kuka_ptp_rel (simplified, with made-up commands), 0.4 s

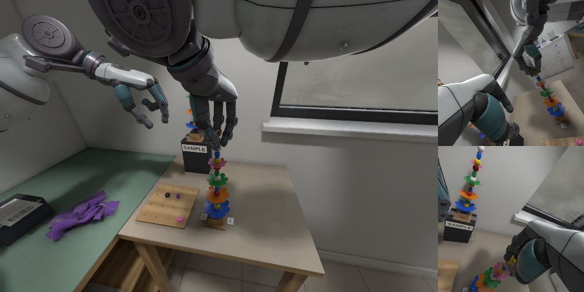R joints 157 18 -89 120 90 -109 124, 562 75 1111, 5 -1 -100, 89 -46 5, 2, tips 14 48 151, 34 69 154, 9 72 154. L joints 112 71 -47 111 122 -72 -28, 636 268 1122, 10 -27 -96, -33 90 -28, 13, tips 21 -34 153, 23 -82 155, 8 -54 93. Torso joints 295. Base. Head 10 30. Camera 263 16 1269, 85 15 -50, 17 -99 0

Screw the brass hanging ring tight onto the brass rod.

R: PTP_REL {A1 -1.42, A2 2.85, A3 1.69, A4 2.57, A5 -3.87, A6 4.14, A7 -8.85}
R: GRIP(0.0)
R: SET_index({index_x 0.1, index_y -1.0, index_z -0.8})
L: PTP_REL {A1 -0.15, A2 0.15, A3 0.04, A4 -0.11, A5 0.18, A6 0.03, A7 -0.28}
L: GRIP(13.5)
